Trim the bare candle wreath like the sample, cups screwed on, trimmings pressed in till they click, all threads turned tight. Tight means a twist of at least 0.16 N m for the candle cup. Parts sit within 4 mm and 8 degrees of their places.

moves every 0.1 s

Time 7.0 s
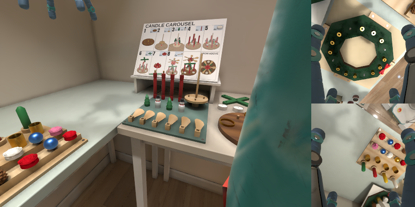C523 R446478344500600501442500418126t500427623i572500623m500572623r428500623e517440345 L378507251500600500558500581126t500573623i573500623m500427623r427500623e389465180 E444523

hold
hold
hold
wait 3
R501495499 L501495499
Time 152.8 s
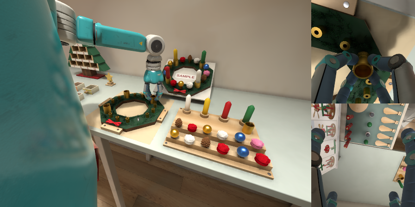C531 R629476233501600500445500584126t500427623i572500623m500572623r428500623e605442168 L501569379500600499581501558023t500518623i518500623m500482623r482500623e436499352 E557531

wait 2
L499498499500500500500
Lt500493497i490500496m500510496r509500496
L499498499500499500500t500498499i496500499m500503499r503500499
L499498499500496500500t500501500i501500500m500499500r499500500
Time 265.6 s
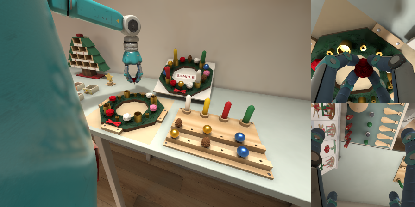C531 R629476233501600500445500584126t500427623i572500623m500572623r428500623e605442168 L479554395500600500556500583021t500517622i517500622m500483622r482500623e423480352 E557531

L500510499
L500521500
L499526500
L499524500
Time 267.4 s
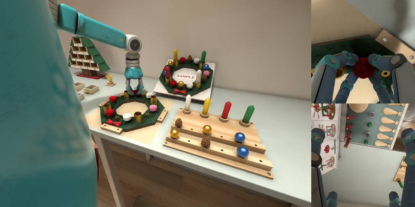C531 R629477235501600500444500583126t500427623i572500623m500572623r428500623e605444169 L477571395500600500555500584024t500518623i518500623m500481623r481500623e425491351 E557531

L499505499
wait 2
L500503500t500494497i491500496m500510496r509500496
L500502500t500501500i499500500m500501500r501500500
L500500499t500502500i501500500m500499500r499500500
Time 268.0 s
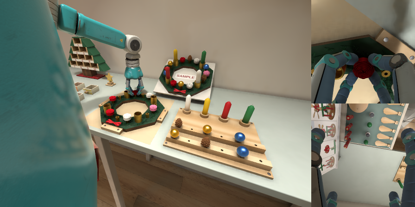C531 R629478235501600500444500583126t500427623i572500623m500572623r428500623e605444169 L477571395500600500555500584026t500520623i519500623m500480623r480500623e425491351 E557531

L500498499t500503500i502500500m500498500r498500500
L500494500t500503500i503500500m500497500r497500500
L500488499
L502479496500502500500e494492499
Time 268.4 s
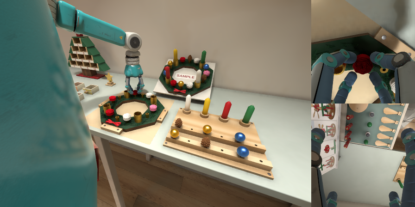C531 R630476233501600500445500584126t500427623i572500623m500572623r428500623e605442168 L479567394500600500556500583032t500523623i522500623m500477623r477500623e426488352 E557531

L505474492500505500500i502500500m500499500e493488499
L513473482500509500500t500501500m500499500r499500500
L521474472500511500500
L528479462500512500500m500499500
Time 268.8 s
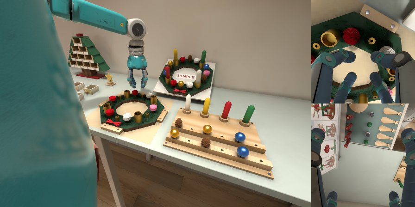C531 R630476233501600500445500584126t500427623i572500623m500572623r428500623e605442168 L486556385500600501567500574034t500524623i524500623m500476623r476500623e424482352 E557531

L532483456499512500500
L534487453499512500500
L535489453499512500500
L535491453500512500500
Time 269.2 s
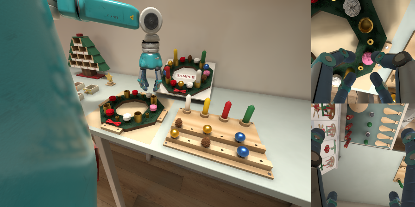C531 R629476233501600500445500584126t500427623i572500623m500572623r428500623e605442168 L499551367500600500578500562035t500524623i524500623m500476623r476500623e429484353 E557531

L535493452500512500500
L535495452499511500500
L535496453499511499500
L535497452500512499500
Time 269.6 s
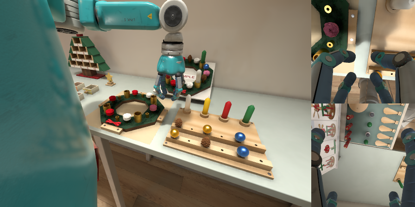C531 R629476233501600500445500584126t500427623i572500623m500572623r428500623e605442168 L516549343500600500589500545035t500524623i524500623m500476623r476500623e442492355 E557531

L535497452500512500500
L535498453500512500500
L533499455500512500500
L528499461500512500500
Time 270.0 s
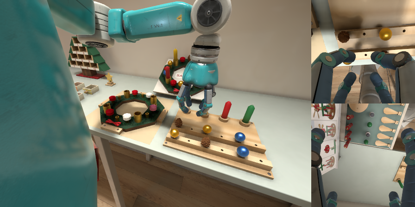C531 R630476233501600500445500584126t500427623i572500623m500572623r428500623e605442168 L531548323500600500596500528035t500524623i524500623m500476623r476500623e462501353 E557531

L522499468499512500500
L516500476499510500500
L511500484500507500500
L506499491500504499500
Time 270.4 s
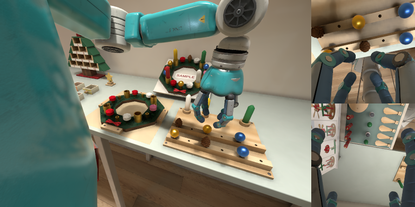C531 R630476233501600500445500584126t500427623i572500623m500572623r428500623e605442168 L538549314500600500599500515035t500524623i524500623m500476623r476500623e474504349 E557531

hold
hold
hold
L499509500
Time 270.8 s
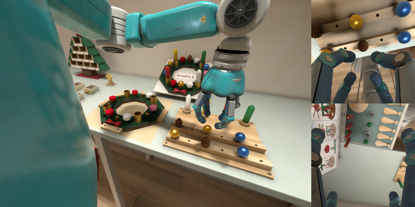C531 R630476233501600500445500584126t500427623i572500623m500572623r428500623e605442168 L538549314500600500599500514035t500524623i524500623m500476623r476500623e475504349 E557531

L499520500
L499528500
L499532500
L499530499
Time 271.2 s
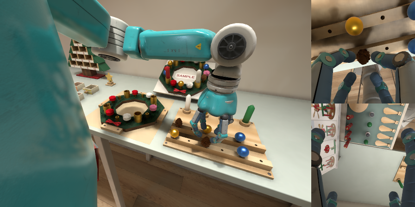C531 R629476233501600500445500584126t500427623i572500623m500572623r428500623e605442168 L538562314500600500599500515035t500524623i524500623m500476623r476500623e473509347 E557531

L499525499
L499517499
L499510500
hold
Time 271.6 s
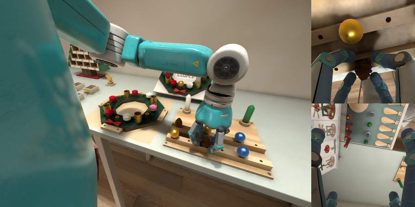C531 R629476233501600500445500584126t500427623i572500623m500572623r428500623e605442168 L538569314500600500599500515035t500524623i524500623m500476623r476500623e472512345 E557531

hold
hold
L500499499500501500500t500495500i495500500m500505500r505500500
L500499499500502500500
L499499500500503500500t500495500i495500500m500505500r505500500
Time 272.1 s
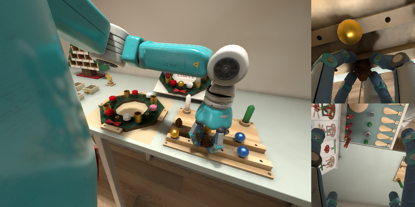C531 R629476233501600500445500584126t500427623i572500623m500572623r428500623e605442168 L538570314500600500599500513028t500520623i521500623m500479623r479500623e472513345 E557531

L499498500500503500500t500495500i494500500m500506500r505500500
L499498499500503500500t500495500i495500500m500506500r505500500
L499498499500503500500t500499500m500501500r503500500
L499493500t500496497i493500496m500508496r508500496
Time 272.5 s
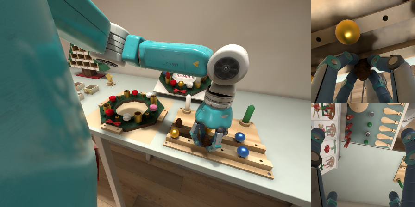C531 R630476233501600500445500584126t500427623i572500623m500572623r428500623e605442168 L538569314500600500600500508022t500517624i518500624m500482624r482500624e472512346 E557531

L499487500t500491495i486500492m500515492r514500492
L500478500t500487493i481500489m500519489r519500489
L498472501t500488494i482500490r518500490
L487472511500501500500i483500491
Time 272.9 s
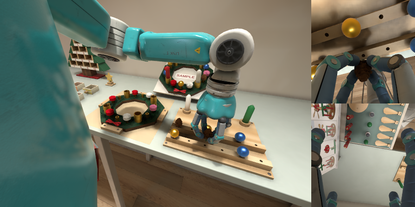C531 R629476233501600500445500584126t500427623i572500623m500572623r428500623e605442168 L538563314500600500600500508020t500516622i516500623m500483623r483500623e473508347 E557531

L474477522m500518491
L464484530500502500500
L460490533
L459494534500502500500
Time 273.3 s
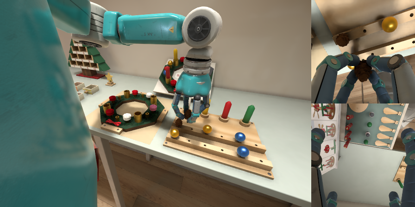C531 R628477233501600500445500583126t500427623i572500623m500572623r428500623e604443167 L522555325500600500600500506020t500516622i516500623m500483623r483500623e454500353 E557531

L459496535500503500500
L459497535
L460498534500502501500
L464499530500503501500
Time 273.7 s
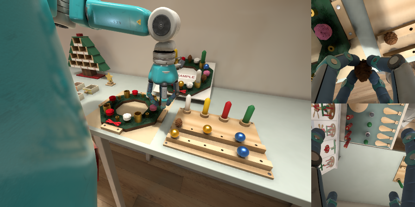C531 R628477233501600500445500583126t500427623i572500623m500572623r428500623e604443167 L504554341500600500600500503020t500516622i516500623m500483623r483500623e434488354 E557531

L469500526
L477500520501501500500
L484500514501502500500
L491499507
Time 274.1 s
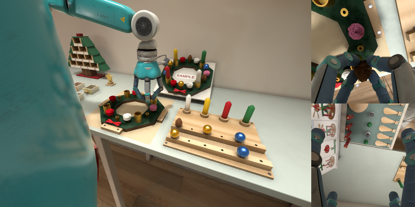C531 R628477233501600500445500583126t500427623i572500623m500572623r428500623e604443167 L494555350500600500600500500020t500516622i516500623m500483623r483500623e425479352 E557531

L497499501
hold
hold
L500509499
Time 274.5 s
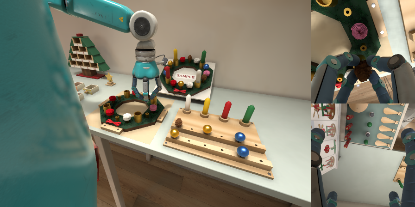C531 R629476233501600500445500584126t500427623i572500623m500572623r428500623e605442168 L495554352500600500600500499020t500516622i516500623m500483623r483500623e426478353 E557531

L500520499
L499524499
L499523499
L499516499
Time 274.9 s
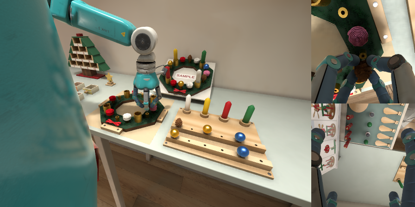C531 R629476233501600500445500584126t500427623i572500623m500572623r428500623e605442168 L495562351500600500600500499020t500516622i516500623m500483623r483500623e427485353 E557531

L499509499
hold
L500500500
hold
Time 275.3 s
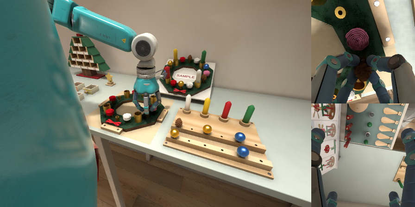C531 R629476233501600500445500584126t500427623i572500623m500572623r428500623e605442168 L495566351500600500600500499020t500516622i516500623m500483623r483500623e428486352 E557531

hold
hold
L499500499
L499502499
L500504499
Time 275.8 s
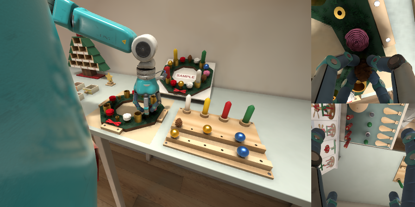C531 R629476233501600500445500584126t500427623i572500623m500572623r428500623e605442168 L495567351500600501600500499020t500516622i516500623m500483623r483500623e428487352 E557531

L500504499
L499503499
L499503499
L499504499
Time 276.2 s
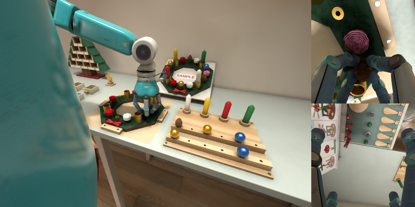C531 R629476233501600500445500584126t500427623i572500623m500572623r428500623e605442168 L495569351500600501600500499020t500516622i516500623m500483623r483500622e428488352 E557531

L499505499
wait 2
L499502499t500492496i487500494m500514493r513500494
L499501499t500497499i495500498m500505498r505500498
L499499499t500501500i501500500m500499500r499500500
L499497499t500502500i502500500m500498500r498500500
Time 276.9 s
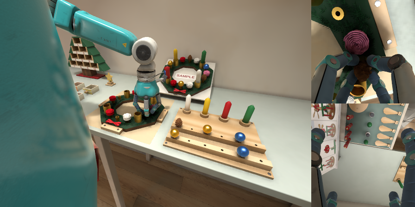C531 R630476233501600500445500584126t500427623i572500623m500572623r428500623e605442168 L495569351500600501600500499022t500517623i518500623m500482623r483500623e428488352 E557531

L499493499t500503500i503500500m500497500r497500500
L500486499t500504500i503500500m500496500r496500500
L501478499500499500500t500505500i505500500m500496500r496500500
L505471497500498500500i504500500r496500500
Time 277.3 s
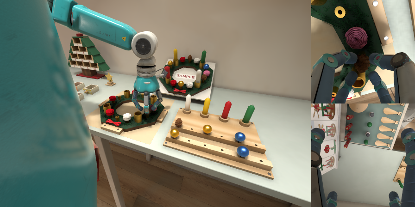C531 R629476233501600500445500584126t500427623i572500623m500572623r428500623e605442168 L496564351500600500600500499030t500522623i521500623m500478623r479500623e428485353 E557531

L514467492500496500500m500498500
L524467486500495499500
L533474479500496500500t500501501
L539482475499496500500
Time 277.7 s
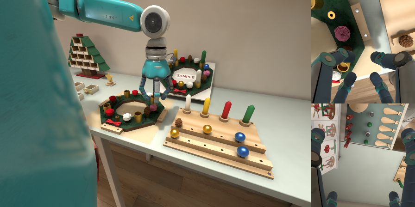C531 R629476233501600500445500584126t500427623i572500623m500572623r428500623e605442168 L505551345500600500600500506034t500524623i524500623m500476623r476500623e434485355 E557531

L539489476499495500500
L534495480500495500500
L525499484500496500500
L517500489500497500500
